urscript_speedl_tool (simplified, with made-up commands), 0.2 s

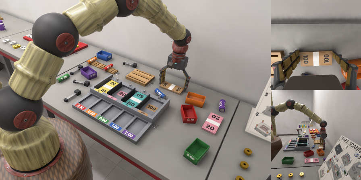R 231 628 891, 0 100 0, 85 0 -53, 119. Base. Camera 630, 2 60 80, 100 -4 0

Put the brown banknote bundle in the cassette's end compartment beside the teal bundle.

speedl(in_tool([-0.001, -0.001, -0.039, 0.00, 0.00, 0.00]), a=5)
rq_move(36)
set_base([0.000, 0.000, 0.00])
